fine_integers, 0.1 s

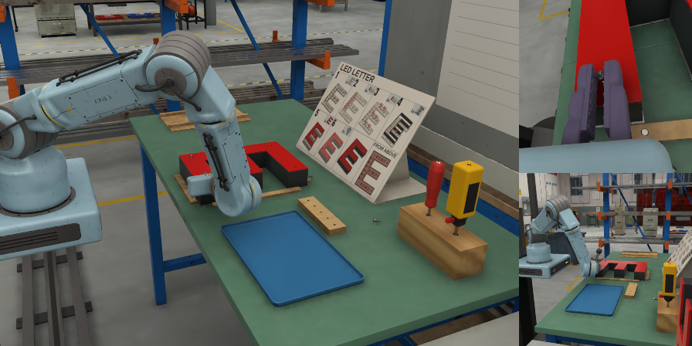R 464 -21 72, -1 98 -20, 100 0 -2, 8. Base. Camera 124 -1131 622, 35 83 -42, 92 -39 1
46413,-2073,7222,-13614,-13407,-10881,772,0,0,0

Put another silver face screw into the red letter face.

46414,-2073,6922,-13614,-13403,-10880,545,1,23,0
